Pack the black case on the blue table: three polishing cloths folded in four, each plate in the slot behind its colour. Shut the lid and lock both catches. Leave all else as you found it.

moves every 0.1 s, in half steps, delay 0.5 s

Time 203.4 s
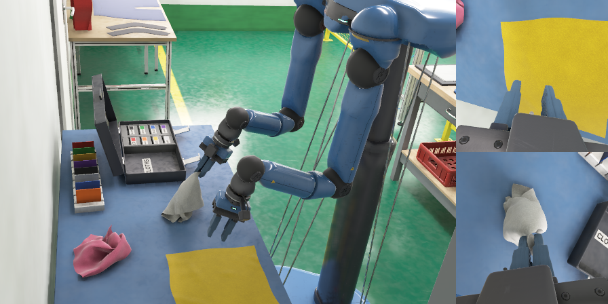C530 R496738629453588489422465552009e575710690 L510739551467594493594534503032e599710587

R522538540492500492500
R521538542492500492500
R523538542490500491500
R524538540490500491500
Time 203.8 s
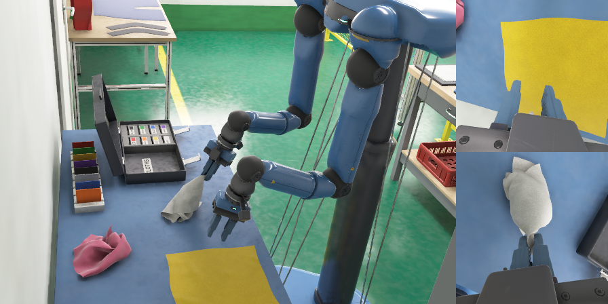C530 R501748638458590485420472553008e583710698 L510739551467594493594534503032e599710587

R524538540492498492500
R522538540492498492500
R517532533493500494500
R513522524495500495500
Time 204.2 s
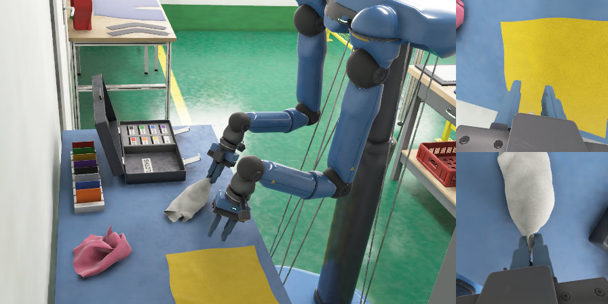C530 R506756647465591478418481554008e593709703 L510739551467594493594534503032e599710587

R508512512497500497500
hold
hold
R500498500
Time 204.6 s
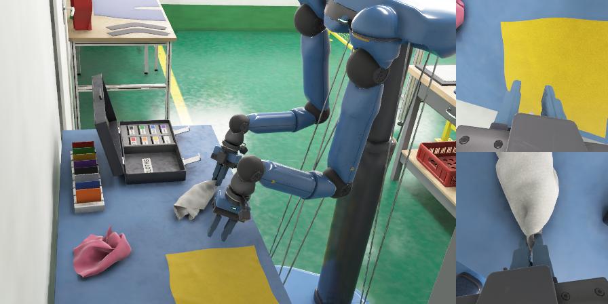C530 R511765656471591471417491554008e601708704 L511739551467594493594534503032e599710587

hold
hold
hold
hold
L494504517500504498500
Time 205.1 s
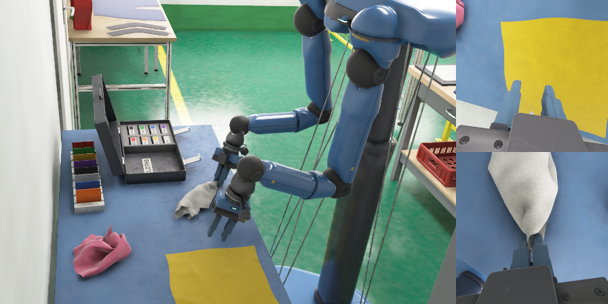C530 R512767658472591469416493555008e604707703 L510739551467594493594534503032e599710587

L486510536499508494500
L478516552498514489500
L473522564499516485500
L472522567499516485500
L472522567499518485500
